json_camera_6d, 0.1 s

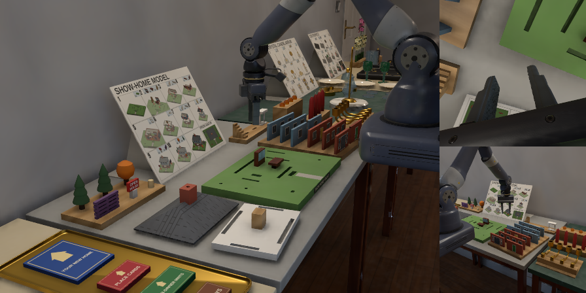R 109 -87 1550, 1 95 30, 19 29 -94, 39. Base. Camera 509, -1 -95 -30
{"arm": {"position": [0.109, -0.087, 1.550], "rotation": [0.982, -0.068, 0.175, 0.187, 0.290, -0.939], "gripper": 0.039}, "base": [0.000, 0.000, 0.000]}

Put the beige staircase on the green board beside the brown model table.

{"arm": {"position": [0.095, -0.101, 1.592], "rotation": [0.999, 0.007, -0.038, -0.039, 0.307, -0.951], "gripper": 0.039}, "base": [0.000, 0.000, 0.000]}
